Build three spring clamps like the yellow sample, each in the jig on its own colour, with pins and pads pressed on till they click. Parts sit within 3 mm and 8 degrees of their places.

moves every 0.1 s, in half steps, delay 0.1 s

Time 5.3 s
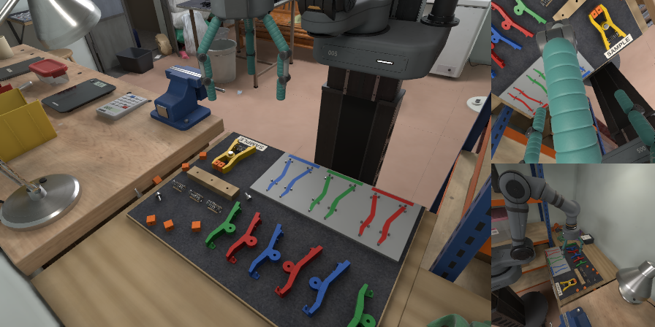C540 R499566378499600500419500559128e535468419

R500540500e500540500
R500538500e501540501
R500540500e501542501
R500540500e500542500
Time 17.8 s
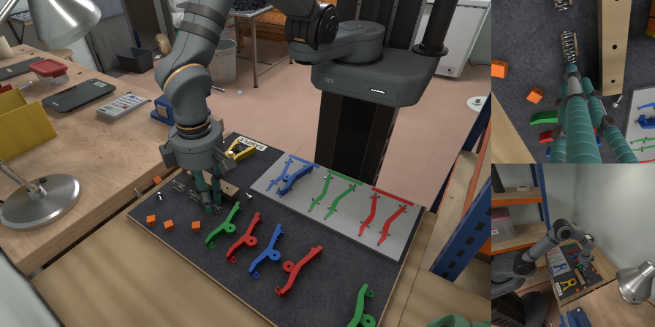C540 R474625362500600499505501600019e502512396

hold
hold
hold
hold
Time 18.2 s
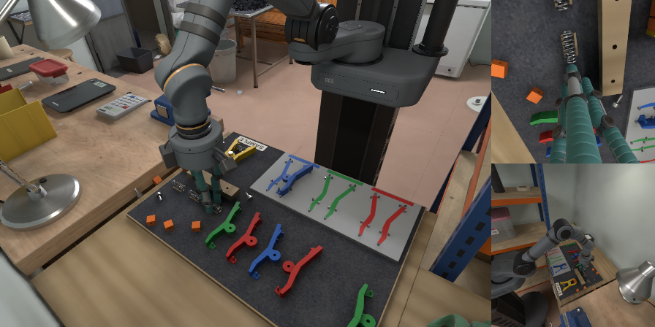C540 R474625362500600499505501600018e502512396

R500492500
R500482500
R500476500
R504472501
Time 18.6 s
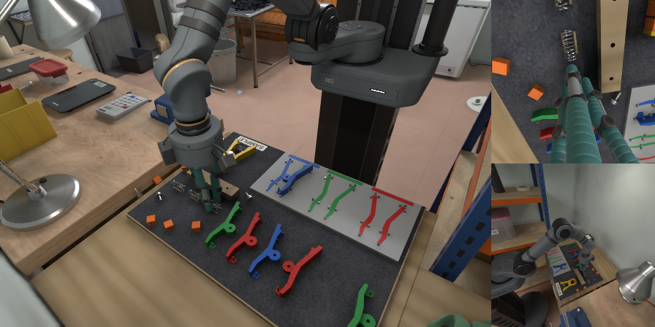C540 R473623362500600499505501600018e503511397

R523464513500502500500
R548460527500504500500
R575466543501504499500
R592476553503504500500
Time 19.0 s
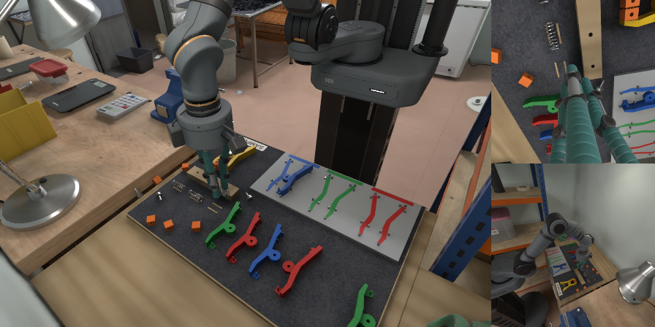C540 R481615366499600498507502600018e508504401

R604486558503506500500
R608492559
R608498562501504496500
R605502562501506496500e549474541
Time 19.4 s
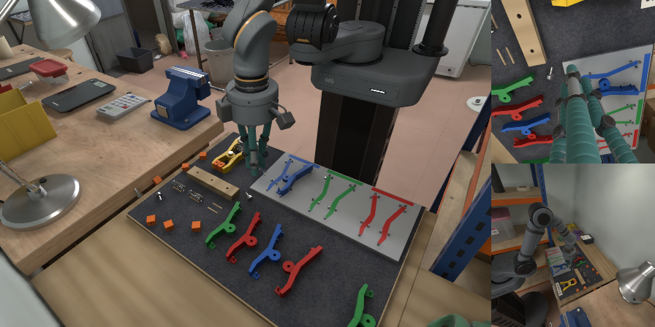C540 R503612379498600499510501599018e521493410

R598508555e540484536
R585516549501504499500e528494525
R551530530e505508497
R519540512e490520475
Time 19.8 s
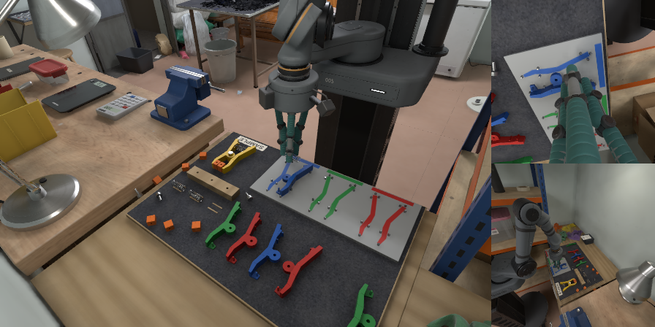C540 R524616390498600499513502599018e531490417

R503530503
hold
hold
hold
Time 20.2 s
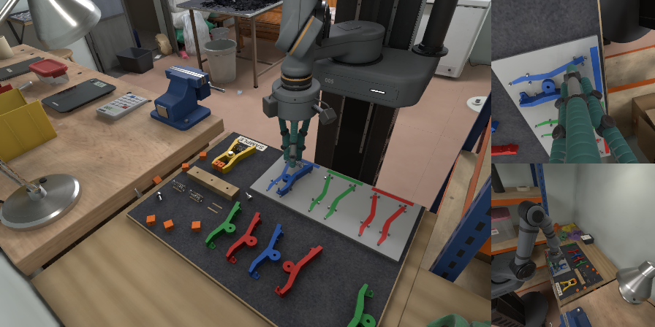C540 R524620391500600499514501599018e530492414

hold
R499504499
R500506500
R500508500e497508497
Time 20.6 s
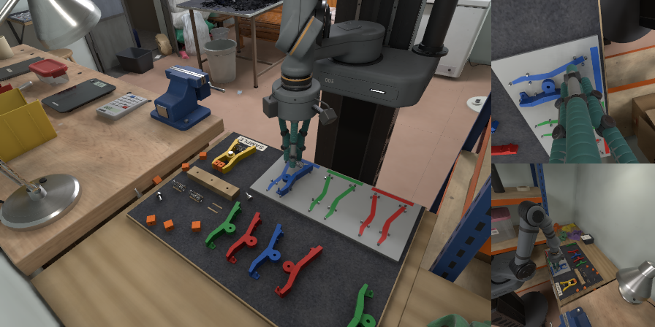C540 R524620391500600499514501599018e529492413

R500510500e496510499
R500510500e496510499
R500510500e496508496
R499510499e496508496
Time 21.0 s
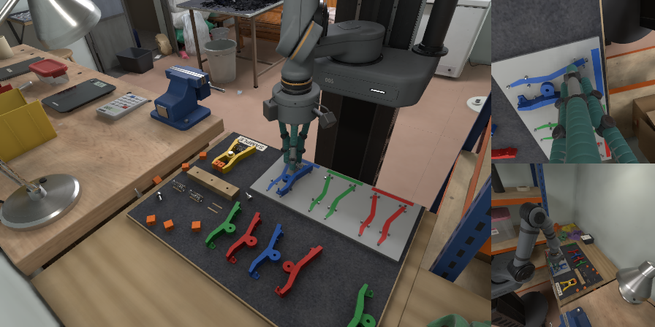C540 R524623391500600499514501599018e529494413

R500508500e498506496
R503504497e501506499
R504502496e501504501
Re500504503
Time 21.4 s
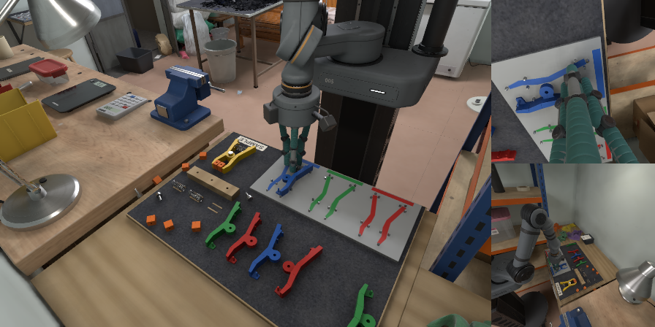C540 R524624390500600499514501599018e529495412

R501500499
hold
hold
hold
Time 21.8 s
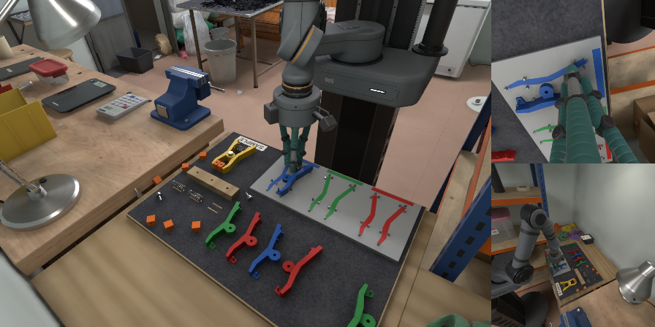C540 R524624390500600499514501599018e529495413

R501500499500500500510
R501500499500500500508
hold
hold
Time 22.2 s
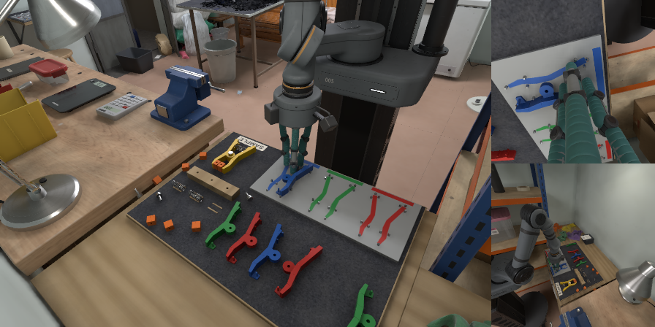C540 R525624390500600499514501599026e529495412

R500500500
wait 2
R500488500e501498520
R500472500e504490538
R500462503e505484542
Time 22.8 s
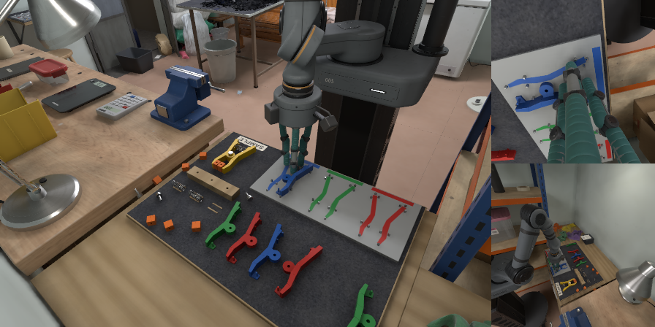C540 R525623390500600499514501599026e529495414

R500462497500496500500e505486537
R493474478501476499500e498496514
R485486454501454499506e492508482
R476496425500438500500e489518455
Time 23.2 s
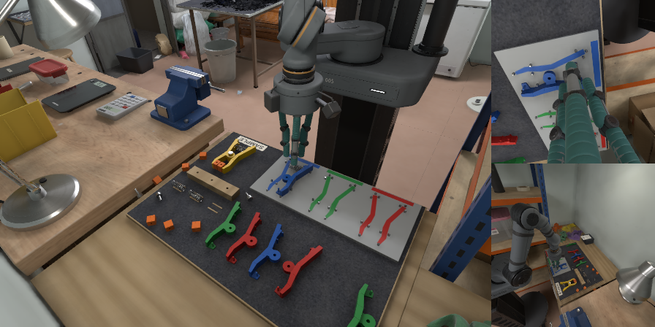C540 R524615387500600499501501600026e529493420

R469500403500434500500
R466502391500434500500
R462502386499432501500
R462506386499432501500
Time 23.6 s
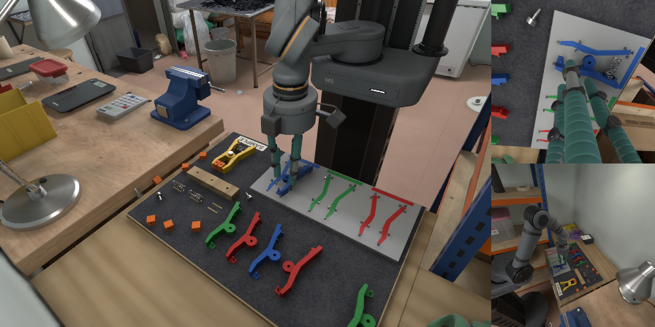C540 R518614369501600500460500591032e526498408

R464508387499434501500
R466512394499438501500
R469516405497442500500
R478520432496454502500
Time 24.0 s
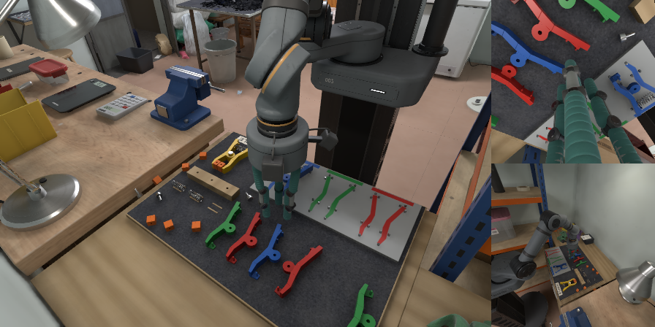C540 R510616345500600501421500561032e523509390

R485520457496468502500
R492512479497482503500
hold
hold
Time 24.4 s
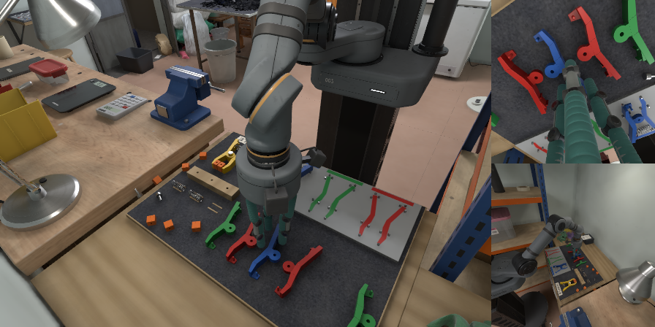C540 R506620334500600500408500539032e522516382

hold
R500510500
R500518500
R500524500
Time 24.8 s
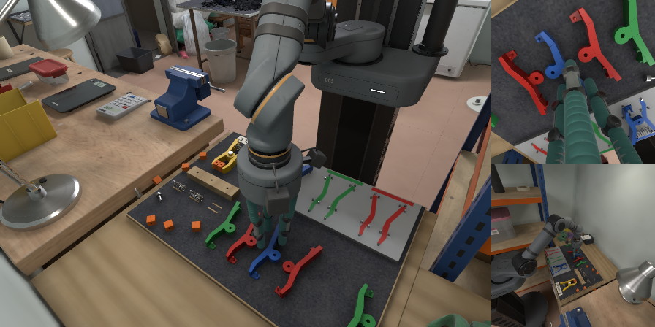C540 R506620334499600500408499539032e522516382

R500524500
R500518500
R500508500
hold
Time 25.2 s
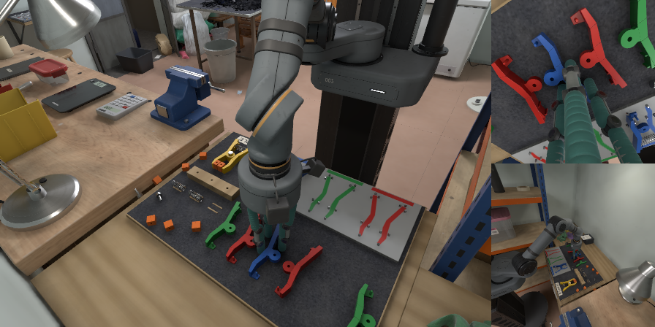C540 R506625334499600500408499539032e521518381

hold
R500500500500500500477
hold
hold
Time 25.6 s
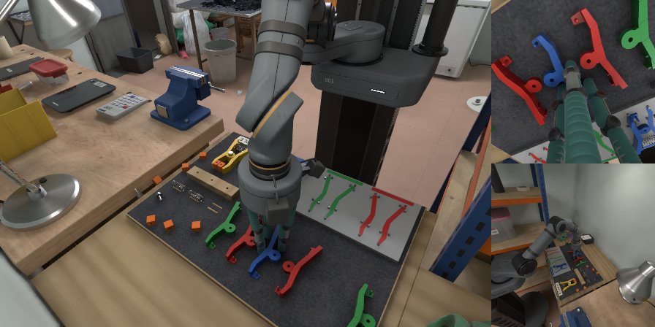C540 R506626334499600499408499539027e521518381

hold
hold
hold
hold
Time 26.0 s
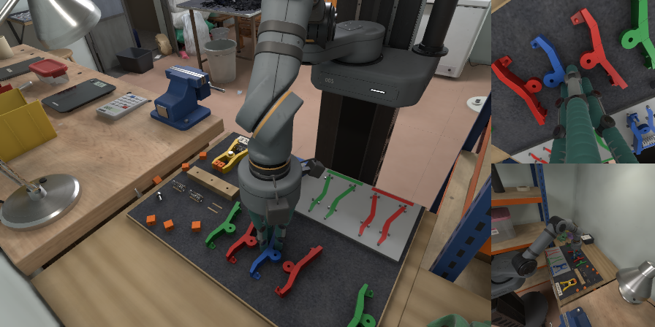C540 R506626334499600500408499539016e521518381

hold
hold
hold
R500490500
R500480500
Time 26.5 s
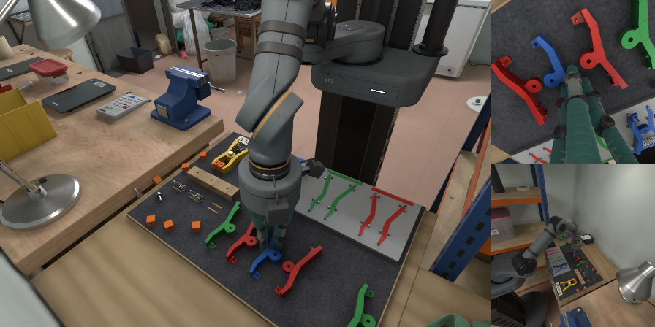C540 R506625334499600500408499539016e521518381

R500472500
R502470507
R508468534
R515468567
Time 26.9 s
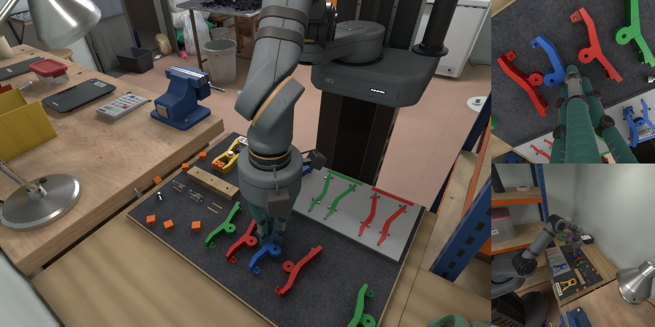C540 R507619335499600499408499539016e522513385

R521474599
R524484620
R527494629e507456595
R529498630
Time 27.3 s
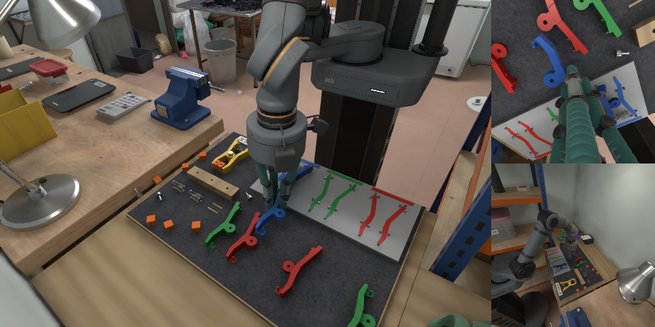C540 R511615354498600498408499539016e524503399

R528504627
R525510613
R517518583
R511522550
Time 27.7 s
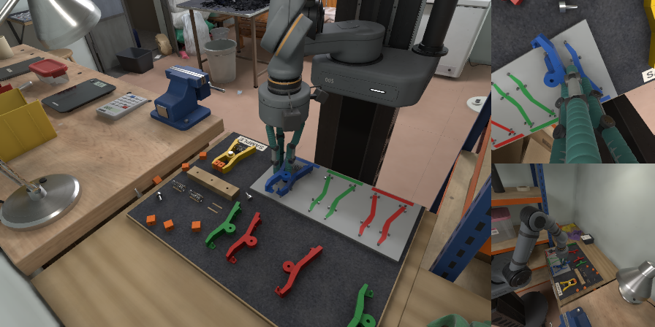C540 R517616381499600498408499539016e526496417

R506516524
hold
hold
hold
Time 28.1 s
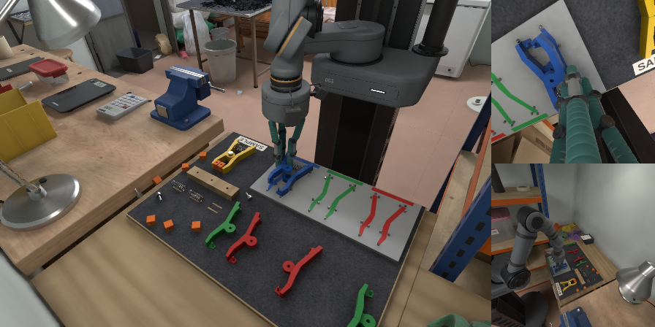C540 R518619388499600499408500539016e526496419

R500502497499502499500
R499506499499504499500
R499510499500504500500
R500510500
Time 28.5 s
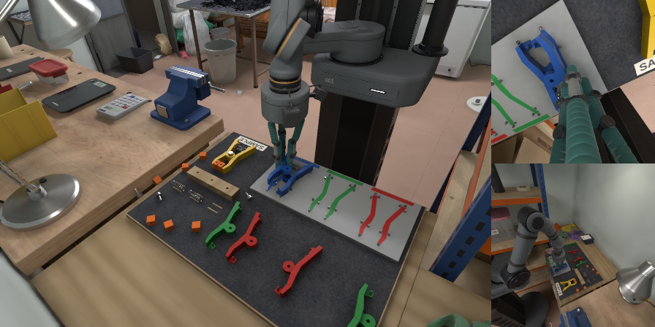C540 R518620388500600499409500541016e525496418

R500510500
R500508500
R500508500
R500508500
